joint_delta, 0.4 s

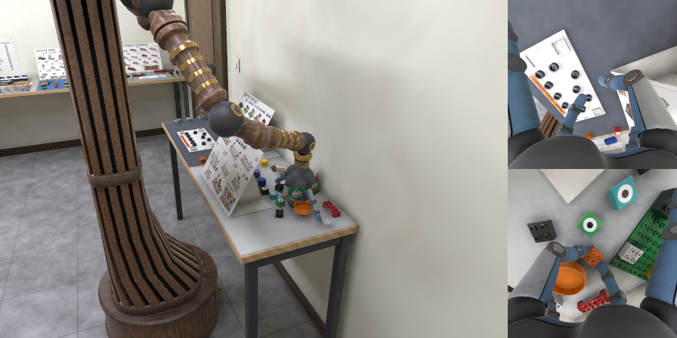R joints 72 46 -110 79 53 -66 14, 567 -370 26, -1 10 -99, 99 14 0, 28, tips 0 -24 179, 146 0 157, 0 24 180, -146 0 158. L joints 81 75 -131 94 68 -52 -131, 484 551 119, 0 0 -100, 92 38 0, 40, tips 0 30 179, 146 0 157, 0 -30 178, -146 0 157. Torso joints 613. Base. Camera -114 -1546 864, 34 82 -45, 92 -38 0

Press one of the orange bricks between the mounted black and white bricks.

R515523498558505468526481t500531478i489500508m500457466r511500510 L500499500499500501500501t500500500i499500500m500500500r500500501 T501 B500500500
